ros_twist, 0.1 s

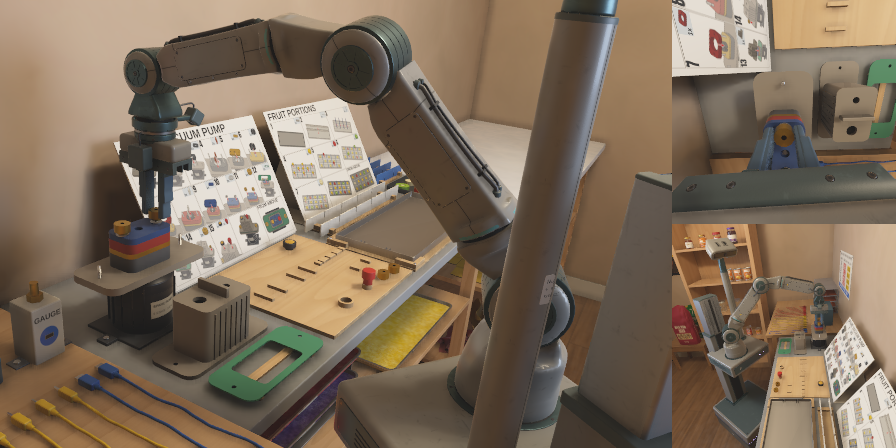R 495 410 201, 1 0 -100, -80 -60 0, 24. Base. Camera -482 594 563, 82 -44 -35, -44 -89 9

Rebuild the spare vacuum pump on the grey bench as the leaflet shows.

twist: {linear: {x: 0.000, y: 0.000, z: 0.000}, angular: {x: 0.01, y: 0.01, z: -2.09}}
gripper: {position: 0.000}
cmd_vel: {linear: {x: 0.000, y: 0.000}, angular: {z: 0.00}}
